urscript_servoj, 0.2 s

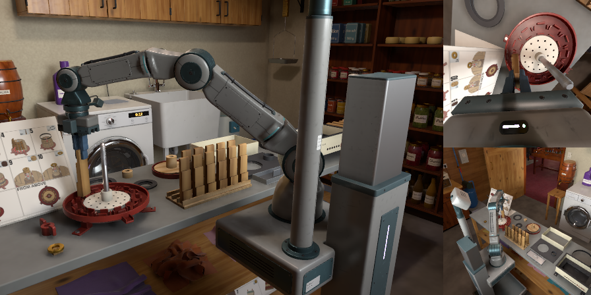R joints -50 45 -10 58 7 78 101, 516 455 939, 1 0 -100, -86 -52 -1, 9. Torso joints 402. Base. Camera -539 772 1265, 74 -61 -28, -63 -78 1
servoj([-0.8731, 0.7773, -0.1748, 1.0082, 0.1135, 1.3591, 1.7544])
rq_move(233)
set_torso([0.402])
set_base([0.000, 0.000, 0.0000])

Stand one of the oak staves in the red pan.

servoj([-0.8733, 0.7802, -0.1741, 1.0164, 0.1138, 1.3480, 1.7534])
rq_move(254)
